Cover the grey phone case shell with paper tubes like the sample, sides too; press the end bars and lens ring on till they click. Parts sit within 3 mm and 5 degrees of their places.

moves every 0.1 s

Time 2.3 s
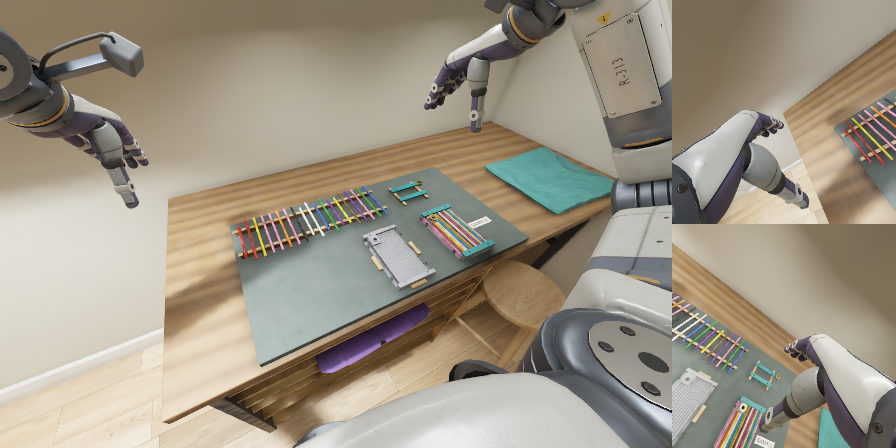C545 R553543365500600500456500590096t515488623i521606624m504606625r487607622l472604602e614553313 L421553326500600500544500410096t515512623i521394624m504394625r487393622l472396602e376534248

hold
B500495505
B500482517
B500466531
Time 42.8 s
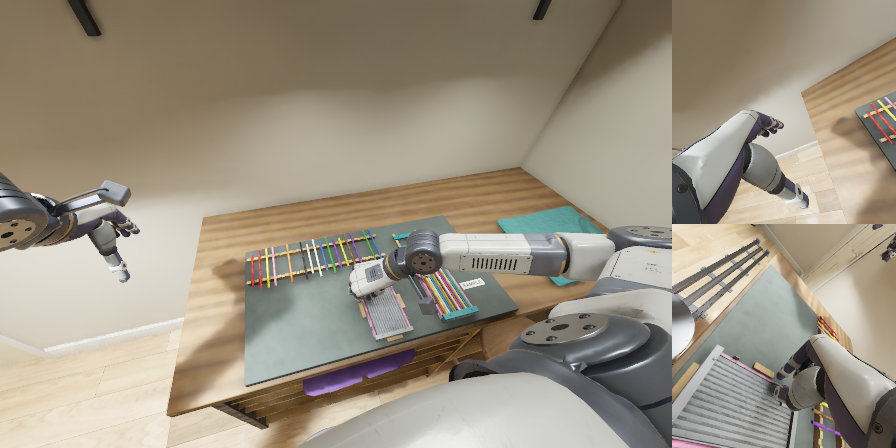C545 R517644325496599516401499484006t515527625i516554626m506544571r490540563l478539558e618573303 L402588317500600500544500410096t515512623i521394624m504394625r487393622l472396602e366552227

Rt499495501i499506500
Rt500504500i499506500m500500501r500500501l500500501
Rt500505500i499506500
Rt500505500i499505500
Rt500505500i499505500
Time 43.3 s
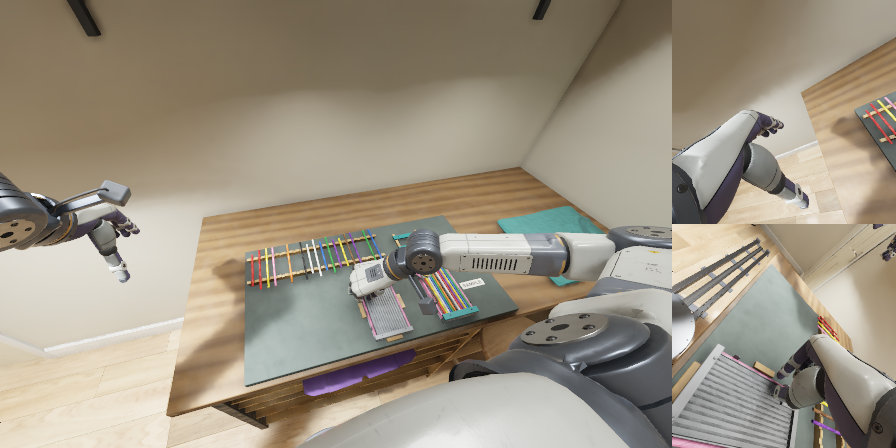C545 R517644325496599516401499484004t515530626i516555626m506544572r490540564l478539558e618573303 L402588317500600500544500410096t515512623i521394624m504394625r487393622l472396602e365552226

Rt500504499i499505499
Ri499505500
hold
Ri500502500
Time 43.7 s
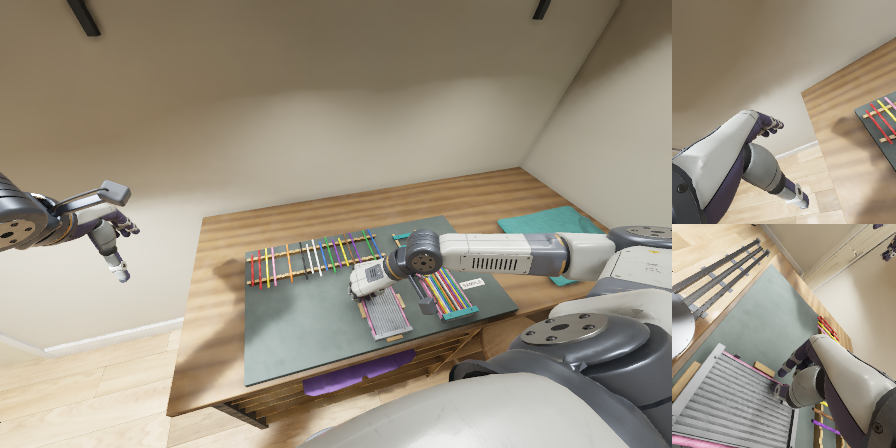C545 R517644325496599516401499484004t515532625i516559626m506544572r490540564l478539558e618573303 L402588317500600500544500410096t515512623i521394624m504394625r487393622l472396602e365552226

hold
hold
R498492501t501503499
R493484503
R478483511498500500500
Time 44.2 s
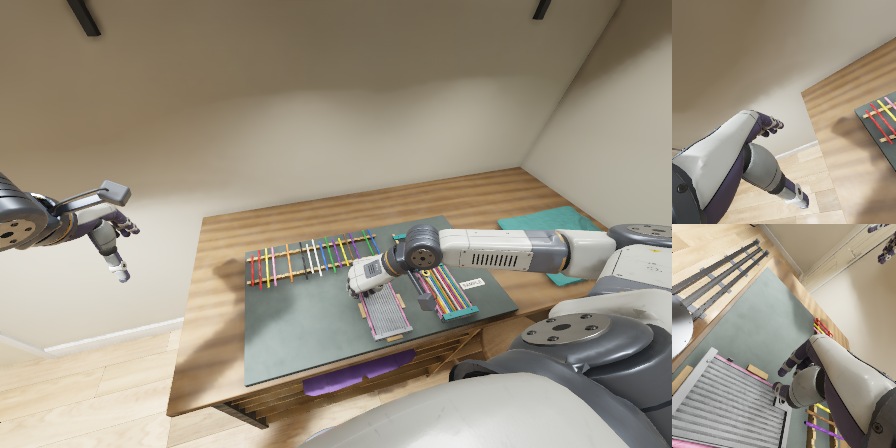C545 R515640326496599515401499484002t515535624i516560626m506544572r490540564l478539558e617572304 L402588317500600500544500410096t515512623i521394624m504394625r487393622l472396602e365552227

R463488520497499500500i500500499m500500501r500500501e470531523
R454494525497499499500i500499499l501500501e458537529
R451498526497499499500m500500501r500500501e452534529
R449500526496499499500m500500501
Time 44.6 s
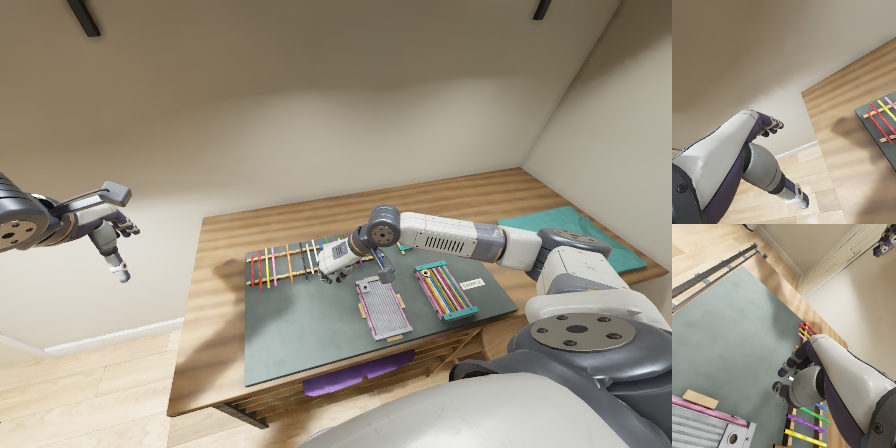C545 R498638334497599511402499482001t515535624i516559625m506544573r490540565l479539559e602587314 L402589317500600500544500410096t515512623i521394624m504394625r487393622l472396602e365552226

R450500526497499499500
R451500525497500499500r500500501
R451500526497500499500
R451500526497499499500
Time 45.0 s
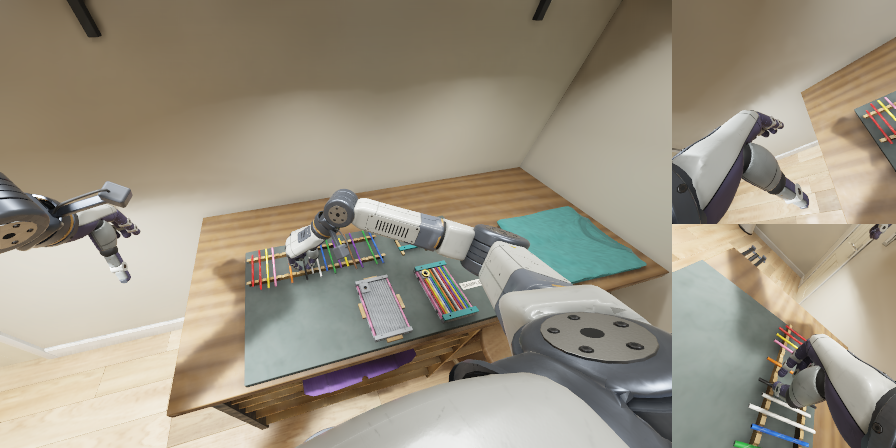C545 R474638346499600505402500481001t515535624i516559625m506544574r490540566l479539559e578595324 L402589317500600500544500410096t515512623i521394624m504394625r487393622l472396602e365552226

R451500526497499500500
R452501525497499500500
R455503523497499499500
R469508516
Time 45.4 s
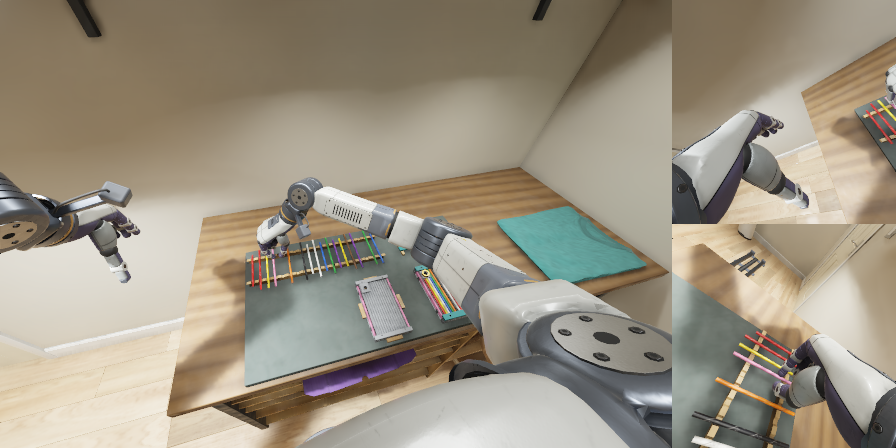C545 R454639355501600499402500479001t515535624i516559625m506544574r490540566l479539559e553595329 L402589317500600500544500410096t515512623i521394624m504394625r487393622l472396602e366552226

R484512509
R495509504
hold
hold
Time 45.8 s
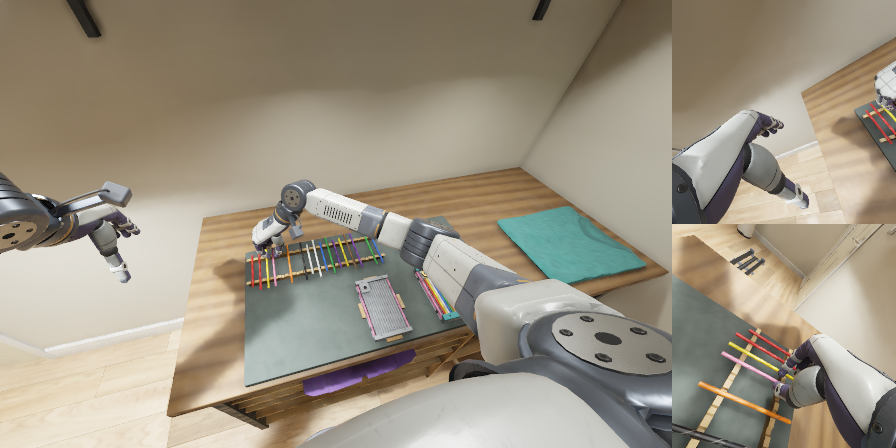C545 R452642357500600500402500480001t515535624i516559625m506544574r490540566l479539559e547596329 L402589317500600500544500410096t515512623i521394624m504394625r487393622l472396602e365552226

hold
R499506500
R499511500
R500511500
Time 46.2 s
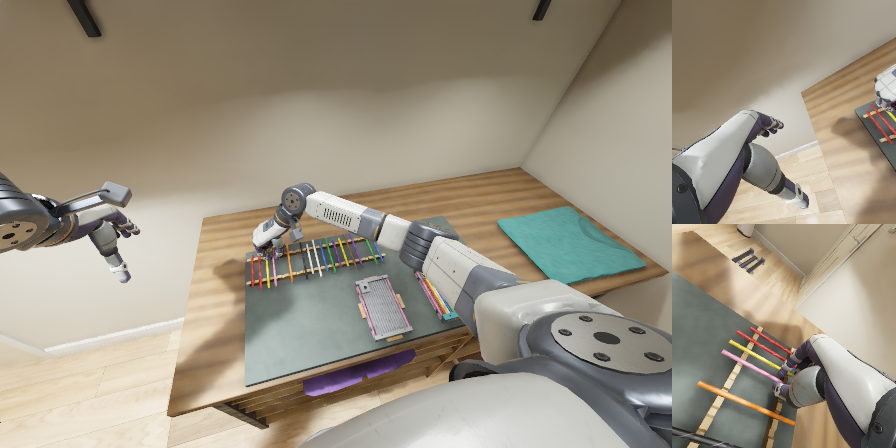C545 R451645357500600500402500480001t515535624i516558625m506544574r490540566l479539559e547597329 L402589317500600500544500410096t515512623i521394624m504394625r487393622l472396602e365552226

R500507501
R500504500
hold
R500501500
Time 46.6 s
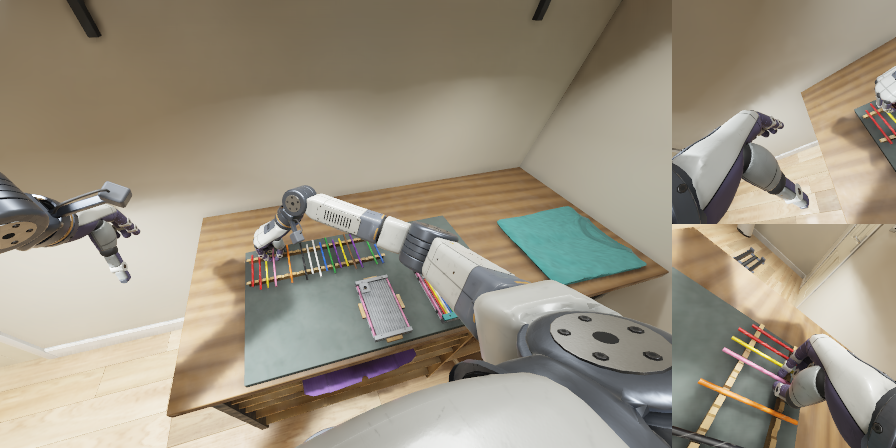C545 R452646357500600500402500480000t515535624i516557625m506544574r490540566l479539559e547597328 L402589317500600500544500410096t515512623i521394624m504394625r487393622l472396602e365552226

Rt500504500i500498501
hold
Ri500497500
Rt500499500i501495500
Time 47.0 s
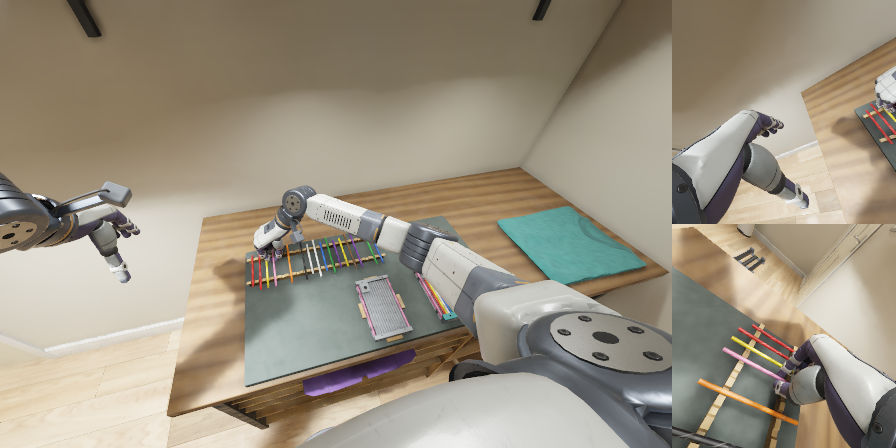C545 R452646357500600500402500480000t515538624i516556626m506544574r490540566l479539559e547597328 L402589317500600500544500410096t515512623i521394624m504394625r487393622l472396602e365552226

Rt500502499i501497499m500500499r500500499
Ri500498499m500500498r500500498l500500499
Rt500505499i500496498l500500498
Ri500498499m500500498
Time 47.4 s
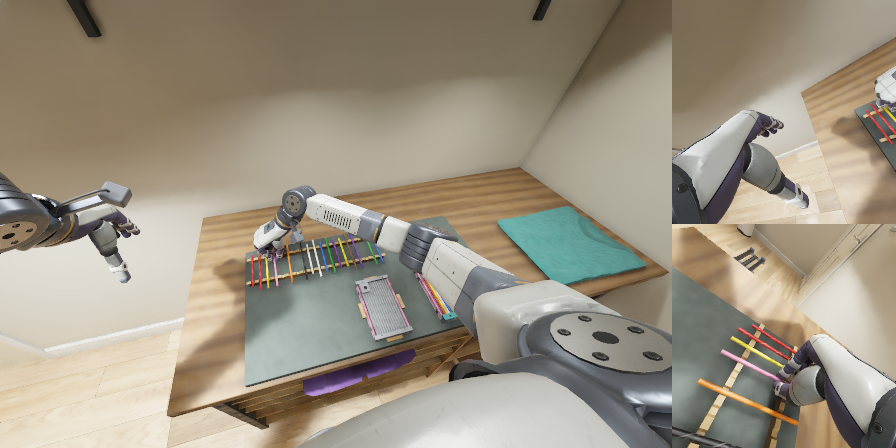C545 R452646357500600500402500480000t515536625i516552626m506544573r491540565l479539558e547597328 L402589317500600500544500410096t515512623i521394624m504394625r487393622l472396602e365552226

Rr499501499
R500498500
R501491500
R504483498
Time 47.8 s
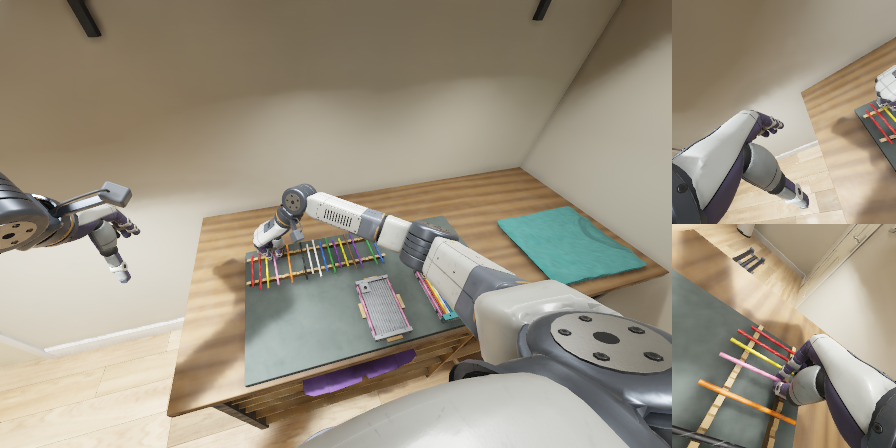C545 R452645357500600500402500480000t515536625i517552626m506544571r490541564l479539558e548597328 L402589317500600500544500410096t515512623i521394624m504394625r487393622l472396602e365552226

R519481490501500501500
R535484482502500501500e545497499
R546491477502501500500
R550497475502501500500
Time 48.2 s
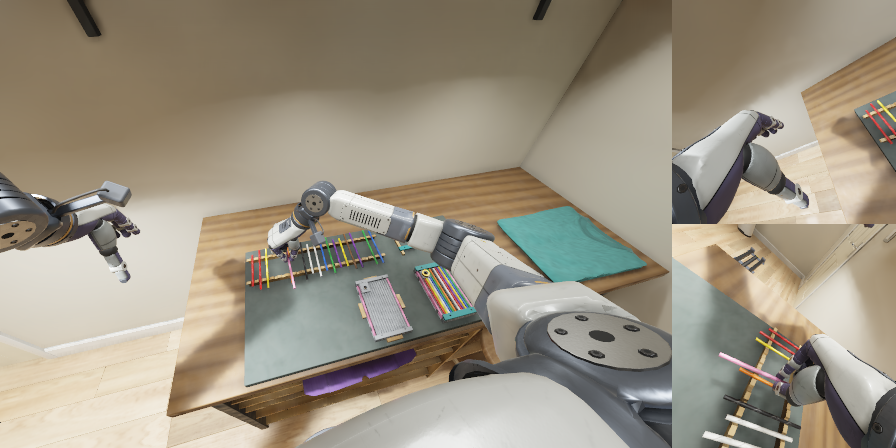C545 R467638349499600503402500481000t515536625i517552626m506544571r490541564l479539558e564595328 L402588317500600500544500410096t515512623i521394624m504394625r487393622l472396602e365552226

R550500475502500501500
R550500475502500501500
R548500476502501500500
R549501475502501500500
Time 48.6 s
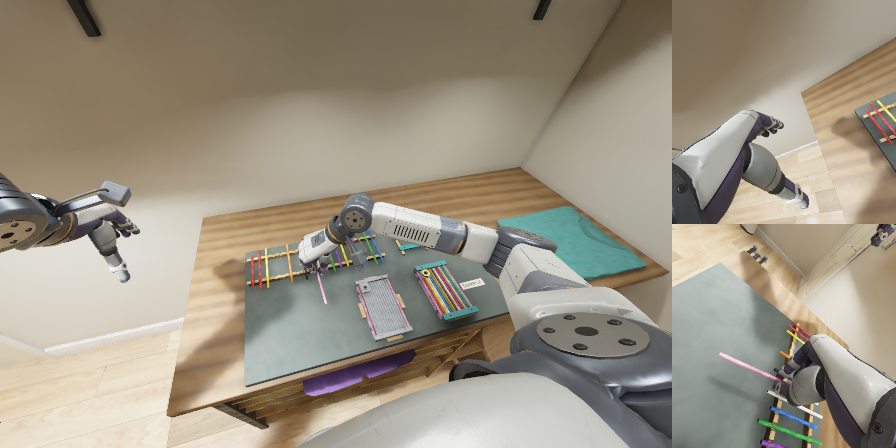C545 R488638340498600507402500482000t515536625i517552626m506544571r490541564l479539558e587593321 L402588317500600500544500410096t515512623i521394624m504394625r487393622l472396602e365552226

R549501475502500501500
R550500475502500501500
R549501476502501500500
R546503477503501500500
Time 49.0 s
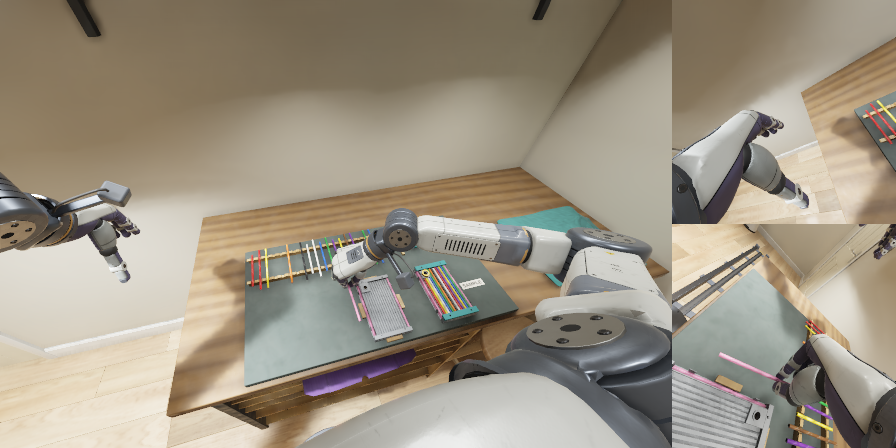C545 R509638330497599511402499483000t515536625i517552626m506544571r490541564l479539558e609582310 L402588317500600500544500410096t515512623i521394624m504394625r487393622l472396602e365552226

R533507483
R519509490
R507507496
R502503500
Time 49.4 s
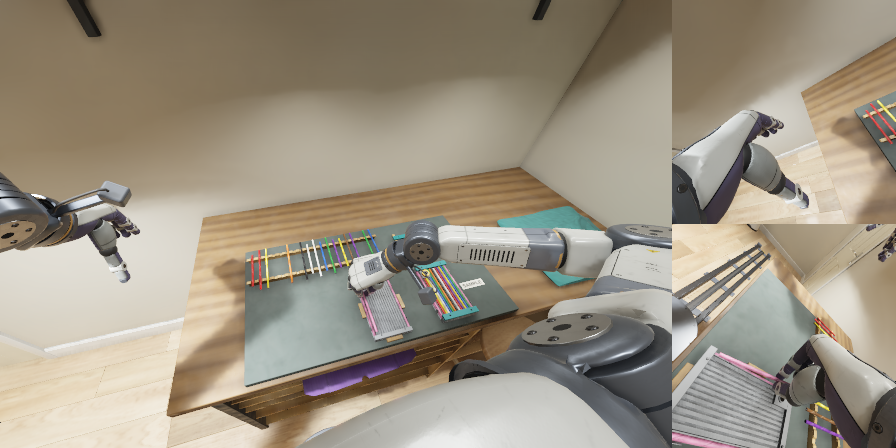C545 R516641326497599512402499483000t515536625i517552626m506544571r490541564l479539558e617573304 L402588317500600500544500410096t515512623i521394624m504394625r487393622l472396602e365552226

hold
R500500500
hold
R500501500498502500500
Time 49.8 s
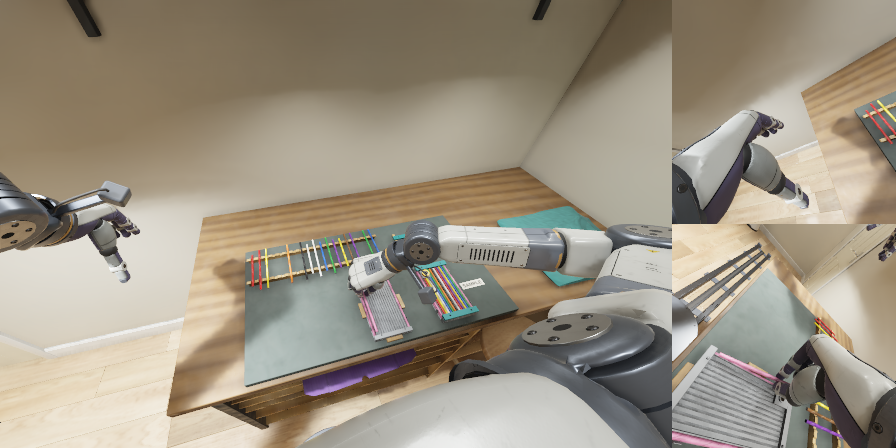C545 R516641326497599512401499483000t515536625i517552626m506544571r490541564l479539558e617573304 L402588317500600500544500410096t515512623i521394624m504394625r487393622l472396602e365552226

R499501500497503500500
R499502499498503500500
R500503499500501500500
R501507499
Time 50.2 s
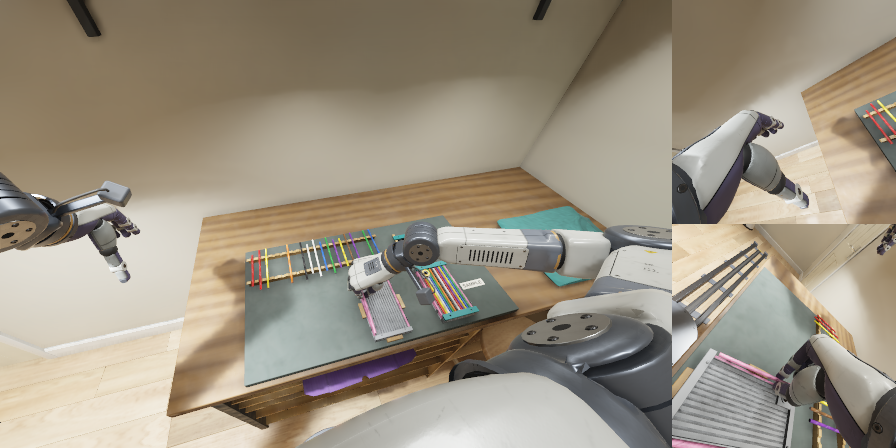C545 R516642326497599510401499486000t515536625i517552626m506544571r490541564l479539558e617574304 L402588317500600500544500410096t515512623i521394624m504394625r487393622l472396602e365552226

R501509499
R501507498
R501503498t501504499
R500500498t500501500i500500501
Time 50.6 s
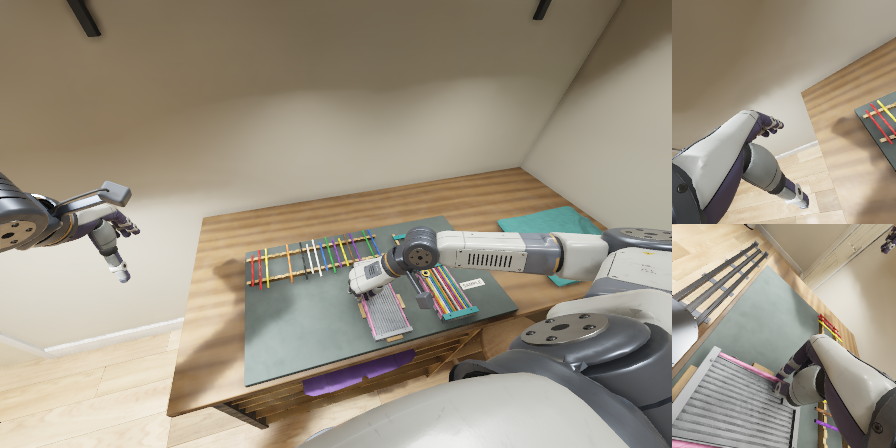C545 R517645325497599510401499486000t515536625i517552626m506544571r490541564l479539558e617574304 L402588317500600500544500410096t515512623i521394624m504394625r487393622l472396602e365552226

Rt500499500i500501500
Rt500497500i499503501
Rt500495500i499505501
hold
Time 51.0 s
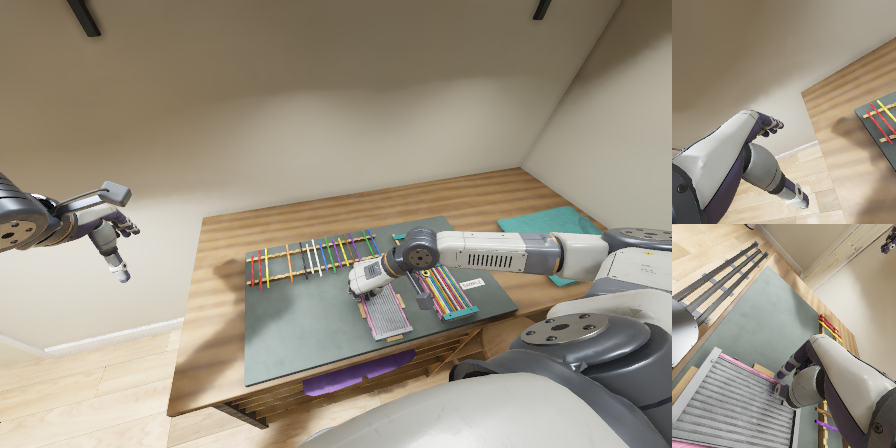C545 R516645325497599510401499486003t515532625i516556627m506544571r490541564l479539558e617574304 L402588317500600500544500410096t515512623i521394624m504394625r487393622l472396602e365552226

hold
Ri500502500
hold
hold
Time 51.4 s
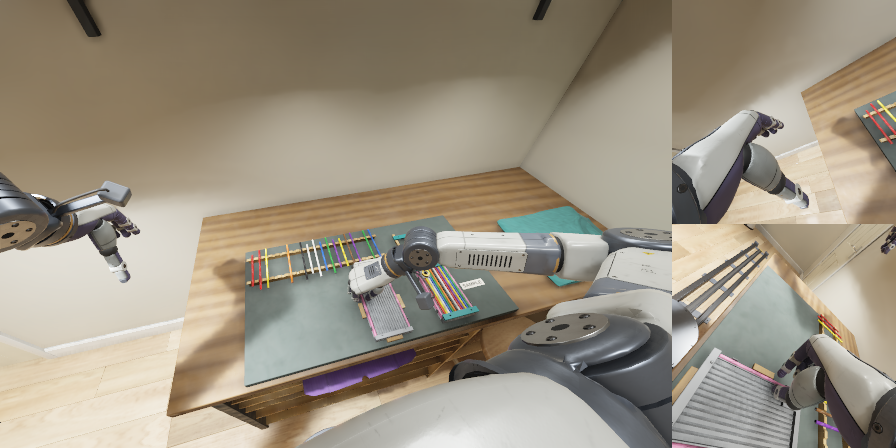C545 R516645325497599510401499486005t515531625i516559627m506544571r490541564l479539558e617574304 L402588317500600500544500410096t515512623i521394624m504394625r487393622l472396602e365552226

hold
hold
R501493501
R501487504
R502485518499500500500t501503499i500501499m500500501r500500501l500500501
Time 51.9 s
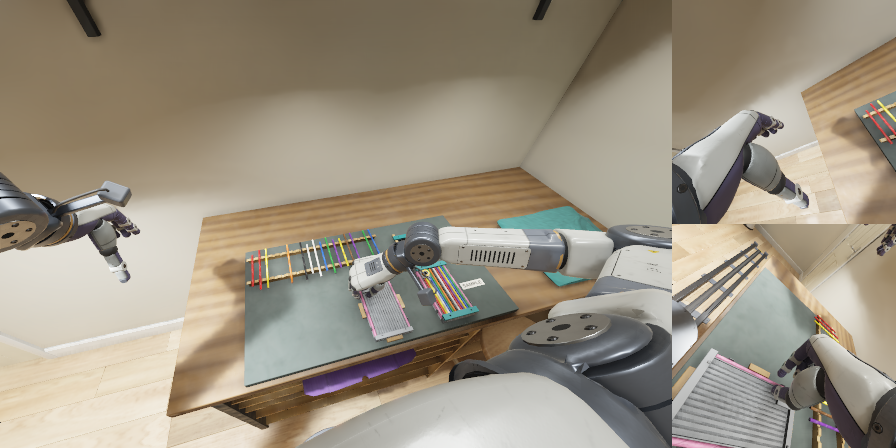C545 R517642325497599510401499486006t515530625i516559627m506544571r490541564l479539558e617573304 L402588317500600500544500410096t515512623i521394624m504394625r487393622l472396602e365552226

R504487534498499499500t500504499m500500502r500500502
R506491545497498499500i500500499l500500502
R506496548497498500500m500500502
R506500550497498500500t500501500
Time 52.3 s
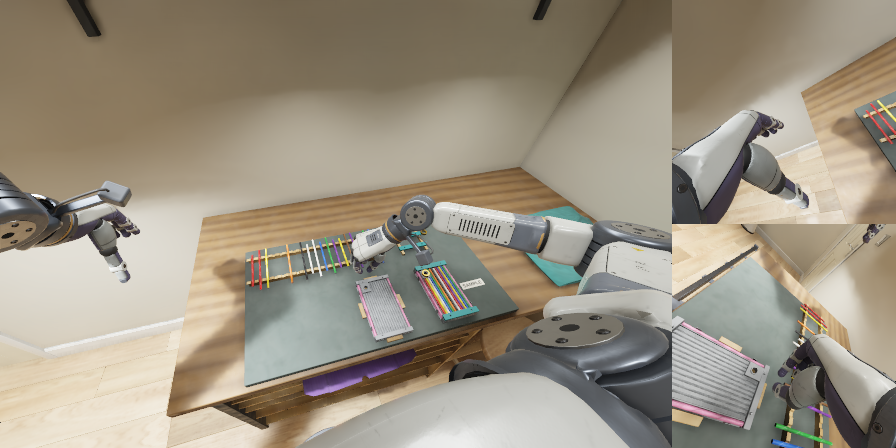C545 R519638345498600506401499484002t515534624i516559626m506544574r490541566l478539559e613576307 L402588317500600500544500410096t515512623i521394624m504394625r487393622l472396602e365552226

R506500550498498499500t500501500
R506500549498499499500e478511519
R506500549498499499500
R507502548498498499500
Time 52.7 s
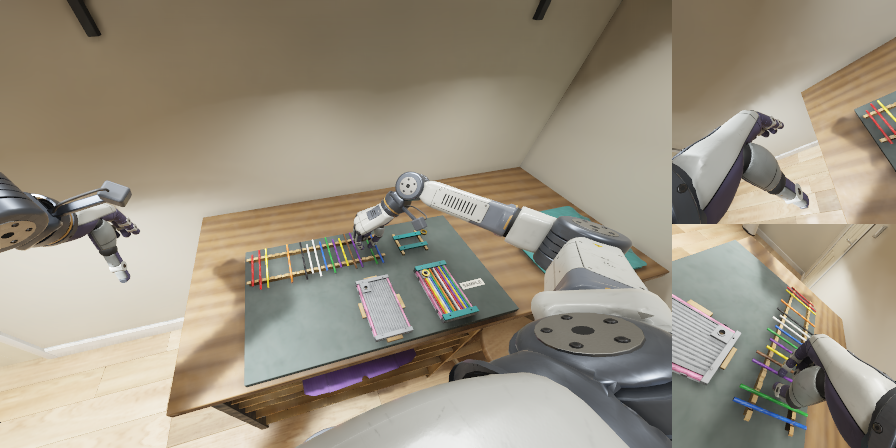C545 R521638363499600502402499482001t515535624i516559626m506544574r490541566l478539560e604581315 L402588317500600500544500410096t515512623i521394624m504394625r487393622l472396602e365552226

R506505544497498499500
R504509530
R502511514
R502508505
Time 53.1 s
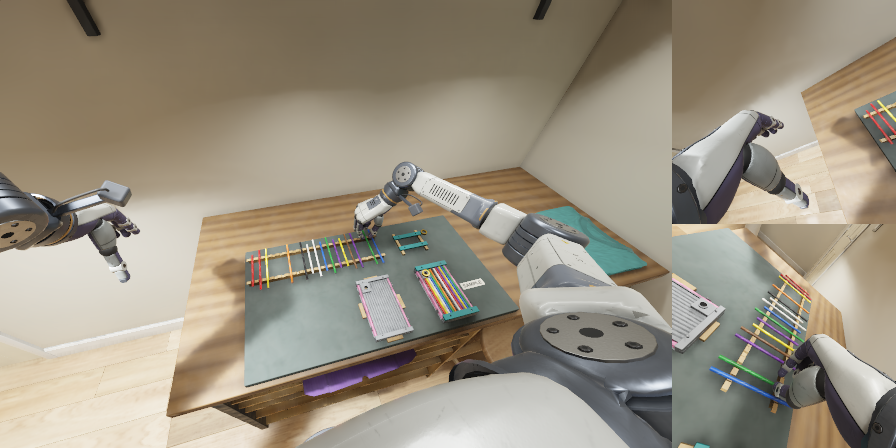C545 R523642376500600499402499480001t515535624i516559626m506544574r490541566l478539560e595585320 L402588317500600500544500410096t515512623i521394624m504394625r487393622l472396602e366552226

R501503501
hold
hold
R501506500
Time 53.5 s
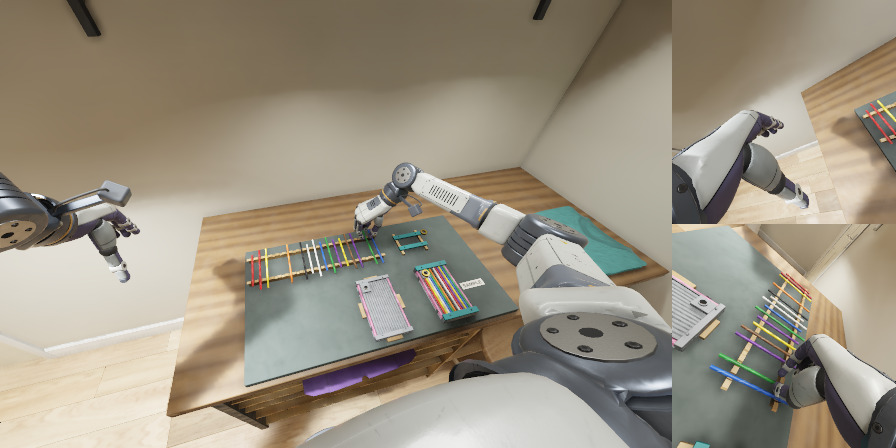C545 R523642376500600500402500480001t515535624i516559626m506544574r490541566l478539560e594585321 L402588317500600500544500410096t515512623i521394624m504394625r487393622l472396602e366552226

R501510499
R501510499
R500507500
hold
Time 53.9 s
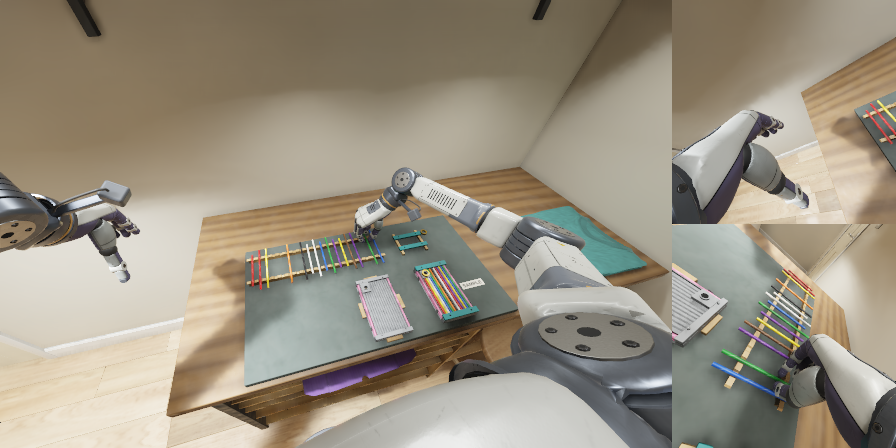C545 R523646376500600500402500480001t515535624i516559626m506544574r490541566l478539560e594587320 L402588317500600500544500410096t515512623i521394624m504394625r487393622l472396602e365552226

R500502500
hold
Rt500504500i500495500
hold
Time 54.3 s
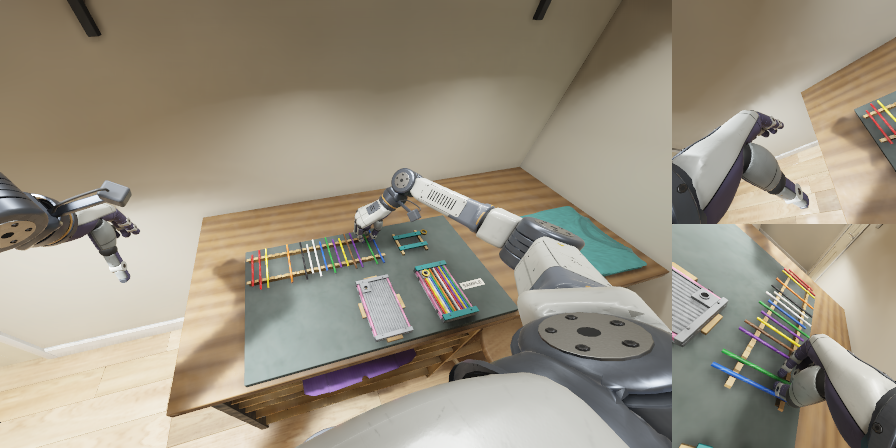C545 R523646376500600500402500480000t515537624i516557626m506544574r490541566l478539560e594587320 L402588317500600500544500410096t515512623i521394624m504394625r487393622l472396602e365552226

Ri501494500
Rt500501500i500497499
Rm500500499r500500499l501500499
Rm500500498
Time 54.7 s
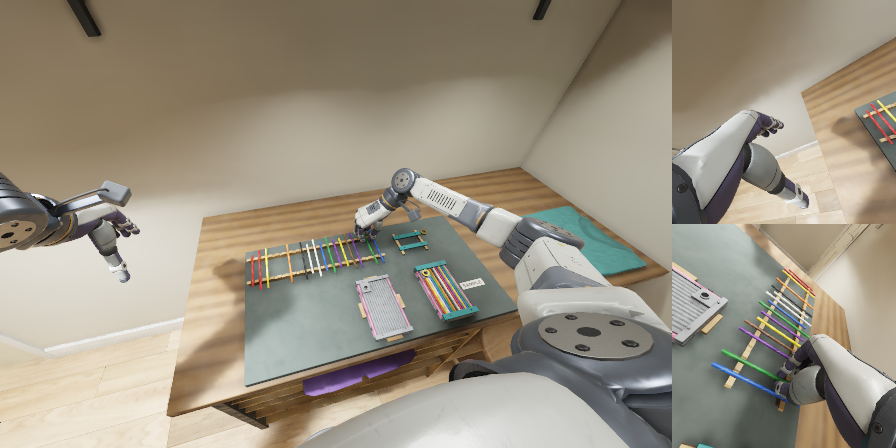C545 R523646376500600500402500480000t515537625i516555626m506544574r490541566l478539559e594587320 L402588317500600500544500410096t515512623i521394624m504394625r487393622l472396602e366552226

Rr500500498l501500498
Rt500502499m500500498
hold
hold
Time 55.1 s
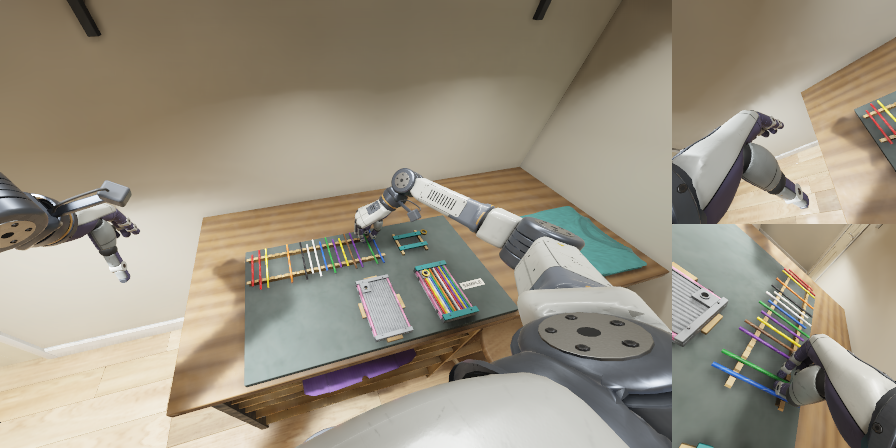C545 R523646376500600500402500480000t515537624i516555626m506544572r490541564l479539558e594587320 L402588317500600500544500410096t515512623i521394624m504394625r487393622l472396602e365552226

R500492499
R501484496
R505480481501500500500
R510483463502501500500
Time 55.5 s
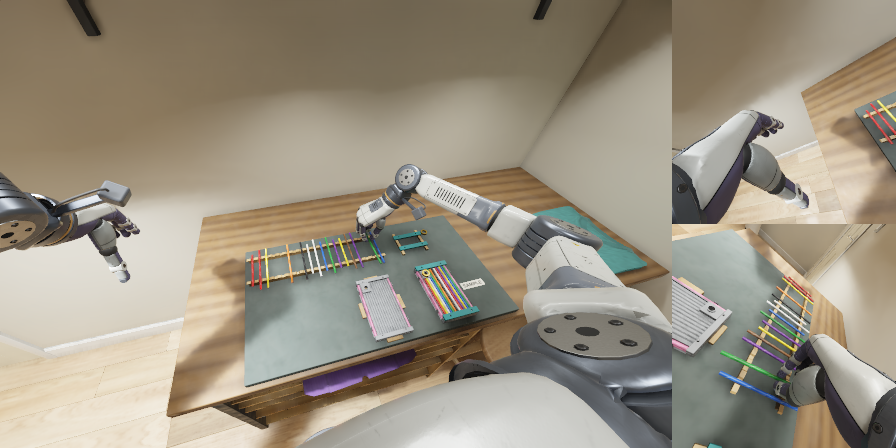C545 R525640371500600501402500480000t515537624i516555626m506544572r490541564l479539558e598584318 L402588317500600500544500410096t515512623i521394624m504394625r487393622l472396602e366552226

R514490452503501501500
R514496448503501501500e540470472
R514500447502501501500
R514501447501501501500
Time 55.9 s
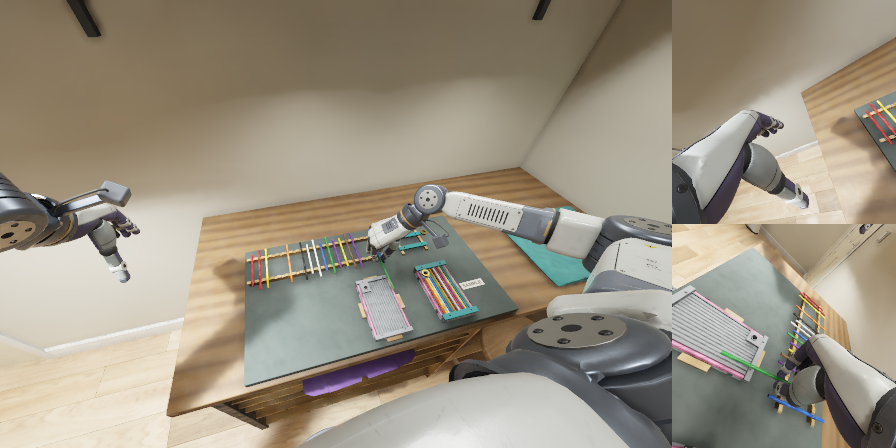C545 R530638352499600505402500482000t515537624i516555626m506544572r490541564l479539558e615573307 L402588317500600500544500410096t515512623i521394624m504394625r487393622l472396602e365552226

R513502448502501501500
R512503452502501501500
R509508465
R505512482
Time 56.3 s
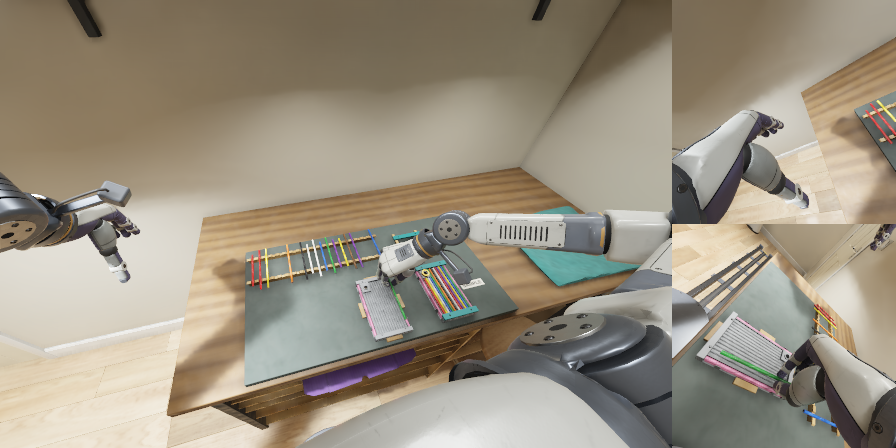C545 R535641333498600508401499483000t515537624i516555626m506544572r490541564l479539558e623558299 L402588317500600500544500410096t515512623i521394624m504394625r487393622l472396602e365552227

R502510494500500500500
hold
hold
hold
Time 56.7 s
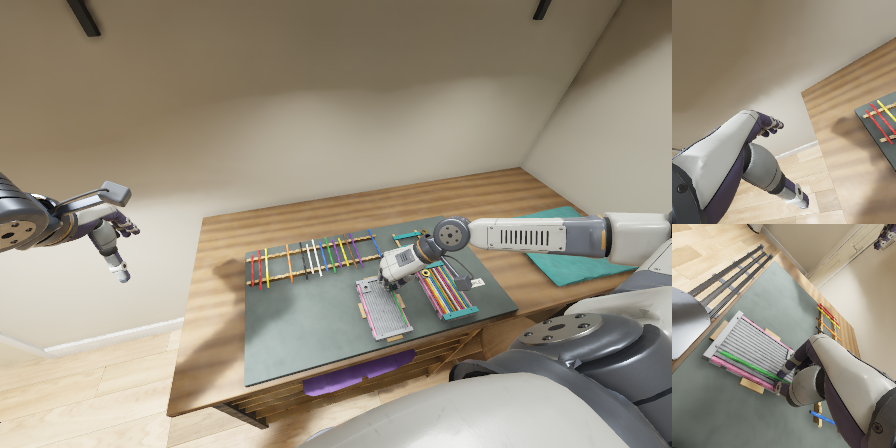C545 R536642331498600508401500483000t515537624i516555626m506544572r490541564l479539558e623558298 L402588317500600500544500410096t515512623i521394624m504394625r487393622l472396602e365552226

R501501499499501500500
R502503499498501500500
R502506499
R501507499
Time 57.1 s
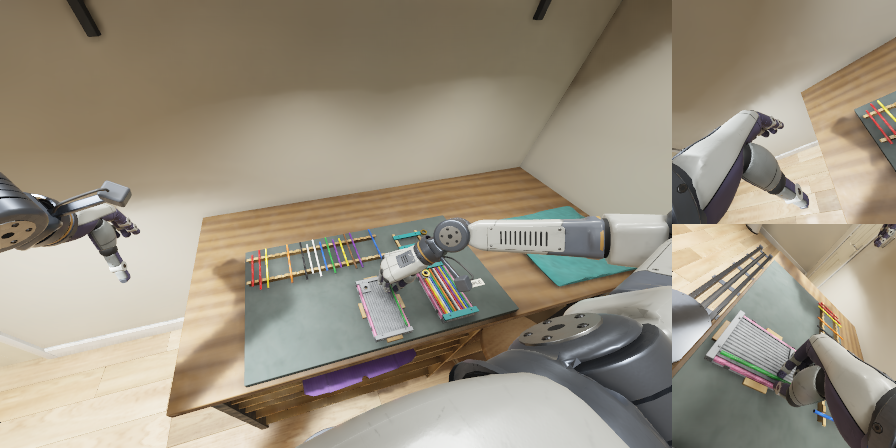C545 R536644331498600506401499484000t515537624i516555626m506544572r490541564l479539558e623558298 L402588317500600500544500410096t515512623i521394624m504394625r487393622l472396602e365552226

R501505498
R501502497501500500500t501502500i500499500
R501500497t500501500
Rt500499500i500501500
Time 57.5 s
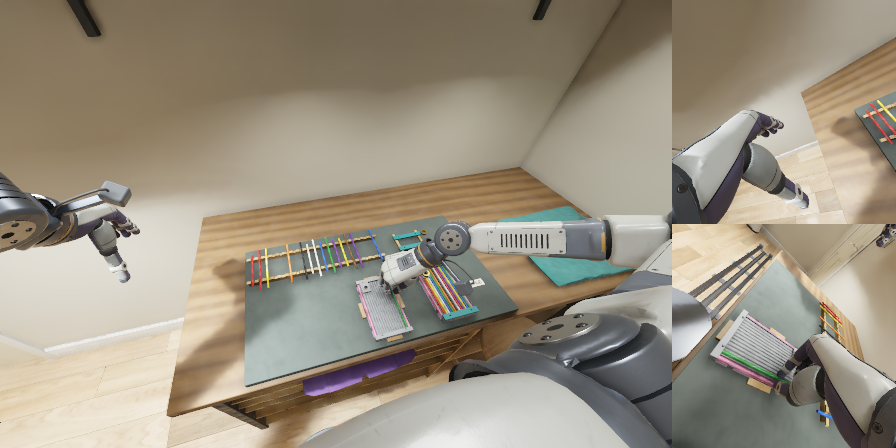C545 R537645330498600507401499484000t515537624i516556626m506544571r490541564l479539558e624558298 L402588317500600500544500410096t515512623i521394624m504394625r487393622l472396602e366552226

Rt500497500i500502500
hold
Rt500499500i500503500
Rt500501500m500500501r500500501l500500501
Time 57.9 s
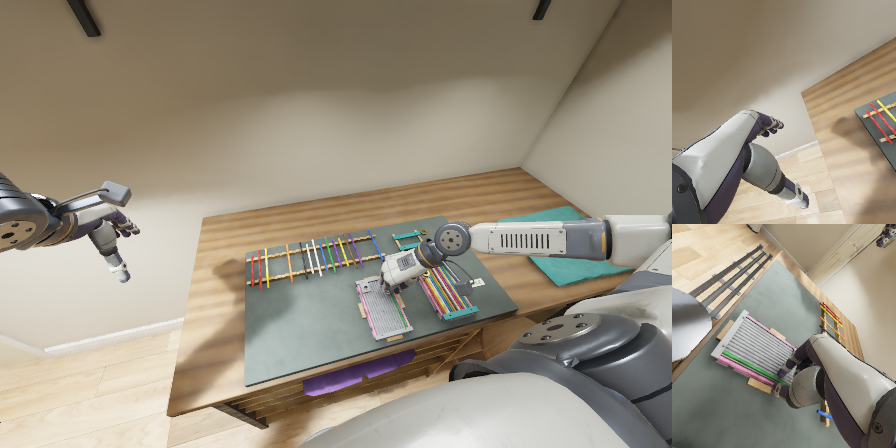C545 R537645330498600507401499484001t515535624i516558626m506544571r490541564l479539558e624558298 L402588317500600500544500410096t515512623i521394624m504394625r487393622l472396602e365552226

Rt500501500
Rm500500502
Rr500500501l500500501
hold
R499499500m500500501
R499492502
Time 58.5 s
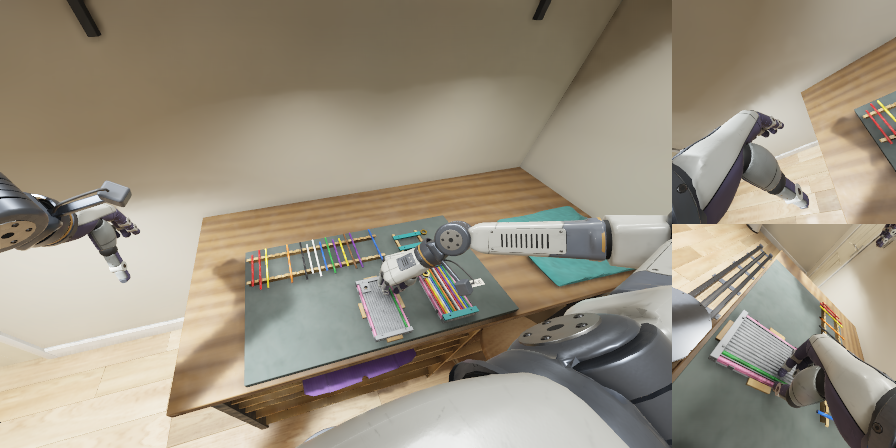C545 R537644330498600507401499484001t515535624i516559626m506544574r490540565l478539559e624558298 L402588317500600500544500410096t515512623i521394624m504394625r487393622l472396602e365552226

R499484506
R496484523499500500500r500500501
R493488540498499500500
R491494552497499499500
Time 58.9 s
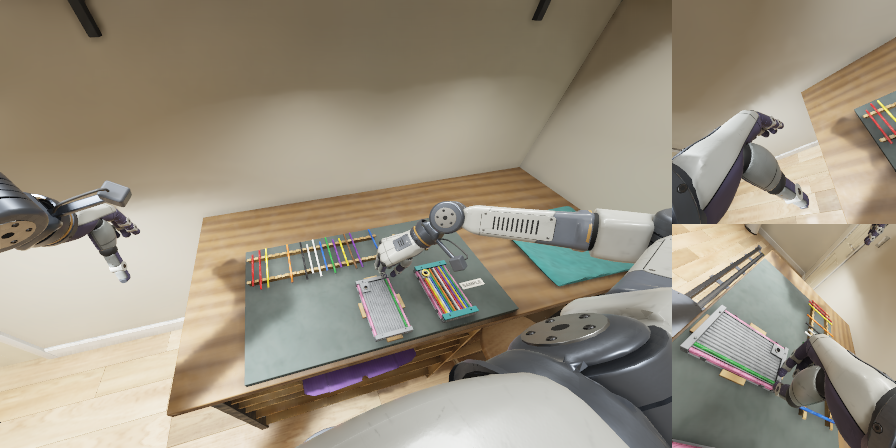C545 R535638342498600505401499483001t515535624i516559626m506544574r490540566l478539559e622562301 L402588317500600500544500410096t515512623i521394624m504394625r487393622l472396602e365552227

R491498555498498499500
R490500556498498499500
R491500554498499499500
R491501553498499499500e462524530
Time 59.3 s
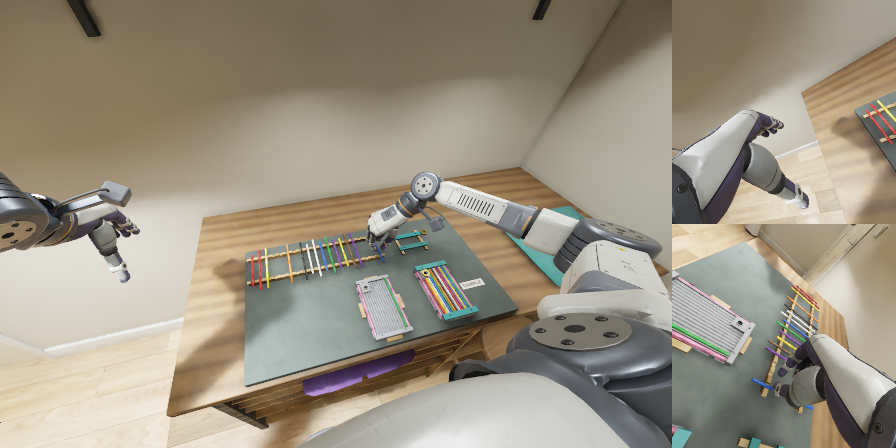C545 R531638362499600502402499481001t515535624i516559626m506544574r490540566l478539559e609579311 L402588317500600500544500410096t515512623i521394624m504394625r487393622l472396602e365552226

R491504549498499499500
R494508535
R497512519
R500509507
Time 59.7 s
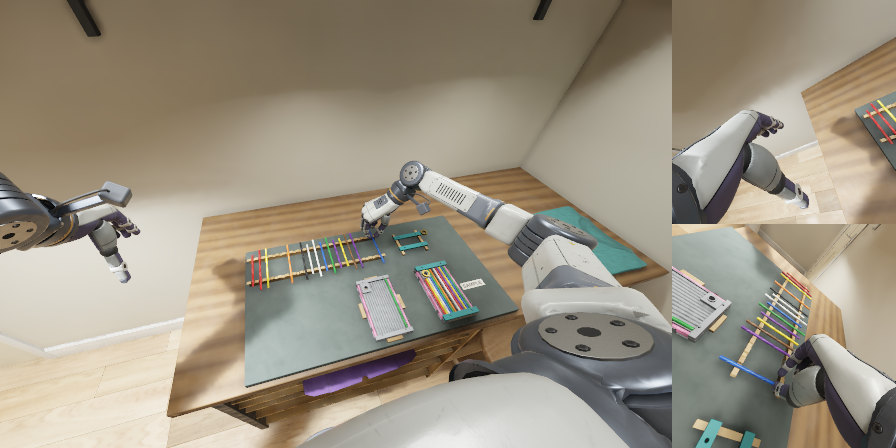C545 R528642377500600499402500480001t515535624i516559626m506544574r490540566l478539559e597585319 L402589317500600500544500410096t515512623i521394624m504394625r487393622l472396602e366552226

hold
hold
hold
R501506500
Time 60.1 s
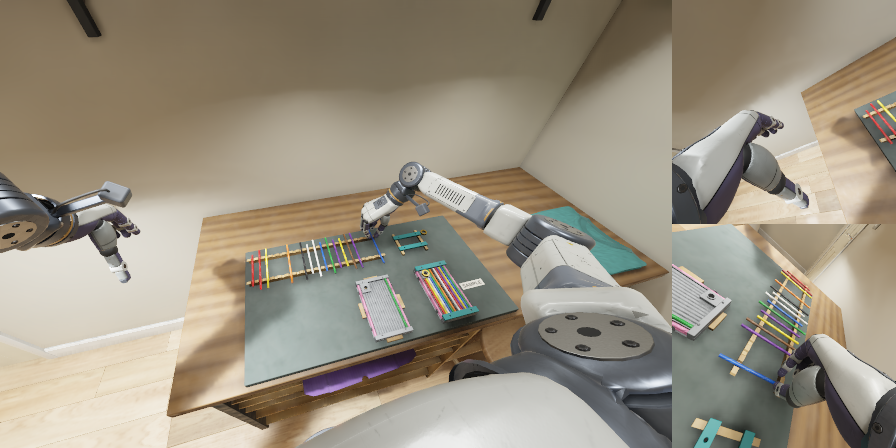C545 R528642378500600500402500480001t515535624i516559626m506544574r490540566l478539559e596585320 L402589317500600500544500410096t515512623i521394624m504394625r487393622l472396602e365552226

R502510500500499500500
R502510500
R501507500
R500504500
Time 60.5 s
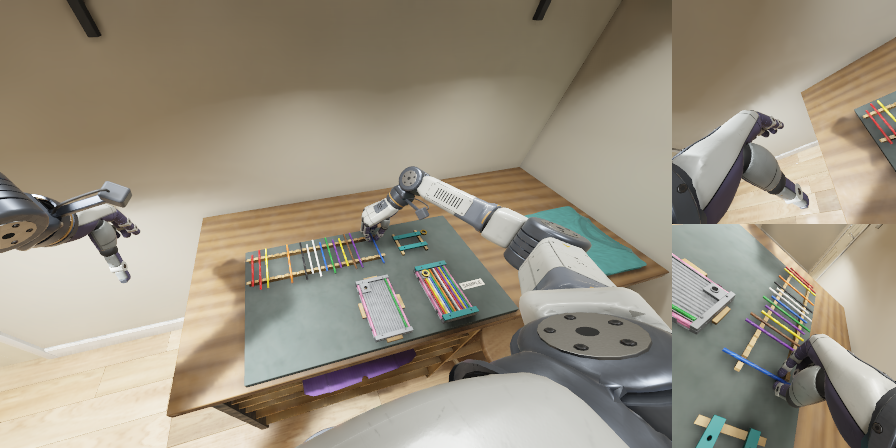C545 R528646378500600500402500479001t515535624i516559626m506544574r490540566l478539559e595586319 L402589317500600500544500410096t515512623i521394624m504394625r487393622l472396602e365552226

hold
hold
Rt500505500i500494500
hold
Rt500505500i500493500
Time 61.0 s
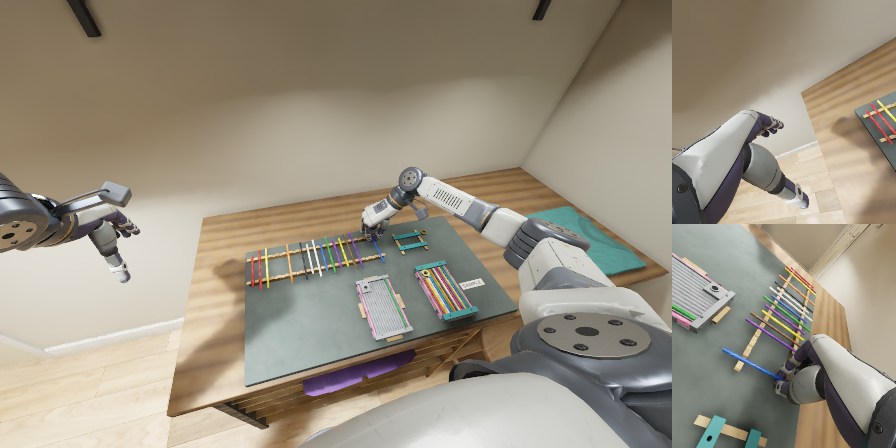C545 R528646378500600500402500480000t515538625i516556627m506544574r490540566l478539559e595587319 L402589317500600500544500410096t515512623i521394624m504394625r487393622l472396602e365552226

Rt501502499
R500501500i501496498m500500499r500500499l501500499
Rt501503499m500500498r500500498
hold
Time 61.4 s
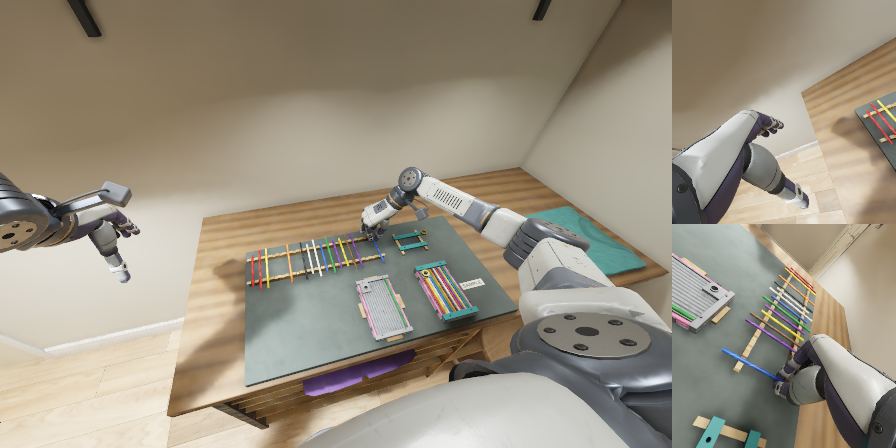C545 R528646378500600500402500480000t515536625i516553626m506544573r490540565l479539559e595587319 L402589317500600500544500410096t515512623i521394624m504394625r487393622l472396602e366552226

Rm500500498r500500498l500500499
hold
R501499500
R501492499
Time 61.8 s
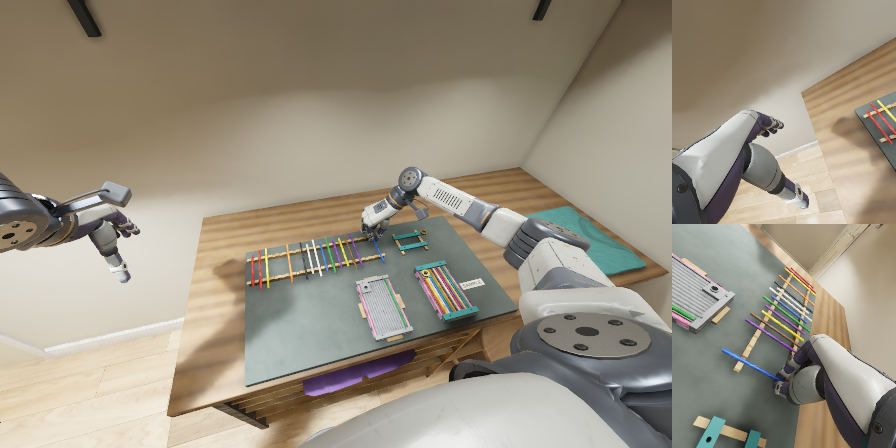C545 R528646378500600500402500480000t515536625i517553626m507544571r490540564l479539558e595587319 L402589317500600500544500410096t515512623i521394624m504394625r487393622l472396602e366552226

R501484496
R502481480502501499500
R504483462503501498500
R505490449504501498500
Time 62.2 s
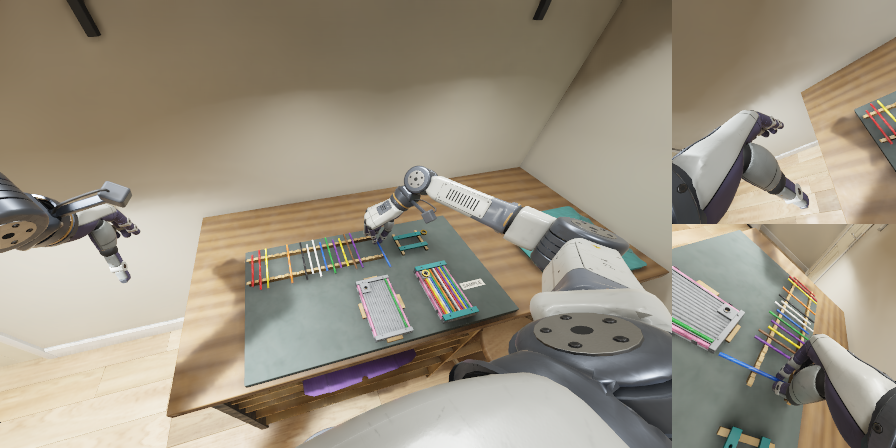C545 R530639367502600503402503481000t515536625i517552626m507544571r490540564l479539558e604582315 L402589317500600500544500410096t515512623i521394624m504394625r487393622l472396602e366552226

R505496445504501498500
R505499445503502498500
R505500445503502498500
R505502446504501498500
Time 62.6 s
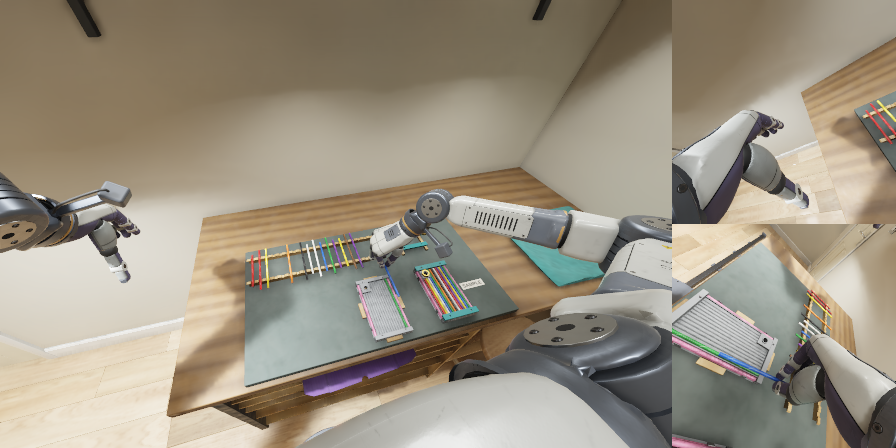C545 R532638347505600508402507483000t515536625i517552626m507544571r490540564l479539558e618570304 L402589317500600500544500410096t515512623i521394624m504394625r487393622l472396602e365552226

R505504448504501498500
R504507463
R502510480
R501509493
